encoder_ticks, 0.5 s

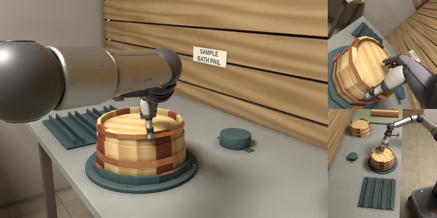R joints 113 80 62 92 -51 -49 -51, 509 -303 119, 12 13 -98, 67 72 18, 81, tips 13 -12 103, 18 89 104, 3 89 105, -11 90 102. Torso joints 724. Base. Camera -49 -771 380, 76 58 -29, 60 -80 0
3331,2962,2751,3100,1465,1490,1463,81,13,-12,103,18,89,104,3,89,105,-11,90,102,724,0,0,2048

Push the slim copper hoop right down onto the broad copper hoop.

3310,2973,2749,3103,1502,1523,1416,81,13,-8,104,18,88,104,3,89,105,-11,90,102,724,0,0,2048
